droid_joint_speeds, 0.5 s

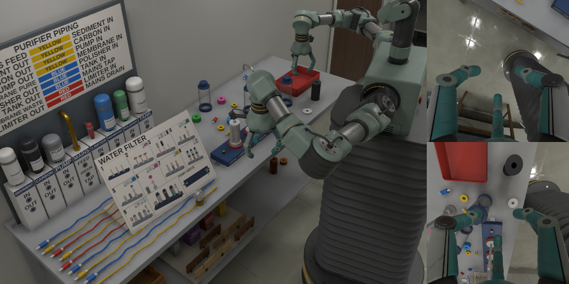R joints 87 58 -78 109 -133 124 48, 459 -324 1001, 0 -2 -100, -75 66 -1, 61, tips 0 -39 146, 34 19 146, -34 19 146. L joints 132 79 -106 115 -126 140 -66, 345 433 1122, 1 0 -100, 64 -77 1, 69, tips 0 43 147, 37 -21 147, -37 -21 147. Torso joints 376. Base. Camera -85 1486 2017, 40 -69 -60, -89 -45 -6

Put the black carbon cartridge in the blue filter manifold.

[-0.27, 0.49, 0.00, 0.11, 0.12, -0.40, -0.33, 0.57, 0.000, 0.000, 0.000, 0.000, 0.000, 0.000, 0.000, 0.000, 0.000, 0.00, 0.00, 0.00, -0.01, 0.00, -0.01, 0.00, 0.51, 0.000, 0.000, 0.000, 0.000, 0.000, 0.000, 0.000, 0.000, 0.000, 0.000, 0.000, 0.000, 0.000]
